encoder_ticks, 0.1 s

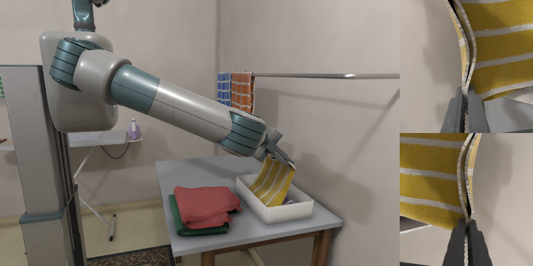R joints 67 24 -89 93 18 -69 -8, 793 -86 1032, 77 0 -63, 63 0 77, 6. L joints 57 23 -73 92 12 -73 -19, 792 88 1031, 77 1 -64, -64 0 -77, 6. Torso joints 891. Base. Camera 222 -916 1392, 22 94 -24, 97 -23 0
2812,2325,1036,3101,2251,1259,1962,6,2694,2306,1212,3100,2189,1213,1830,6,891,0,0,2048

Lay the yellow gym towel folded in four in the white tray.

2795,2312,1032,3052,2222,1297,1967,5,2684,2294,1205,3050,2165,1257,1834,5,891,0,0,2048
